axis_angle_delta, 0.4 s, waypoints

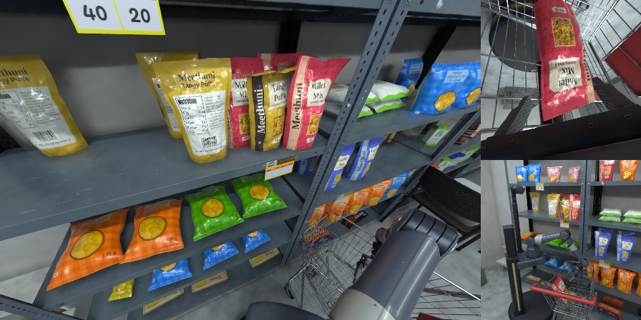R 342 -305 749, -66 20 -73, -23 -97 -5, 100. Base. Head 13 38. Camera 26 172 1580, 77 18 -61, 23 -97 0

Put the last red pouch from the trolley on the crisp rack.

position: -5.0 -2.7 1.4; rotation: -0.04 0.07 -1.00 24.8
base: 0.0 0.0 0.0
head: -0.1 0.0
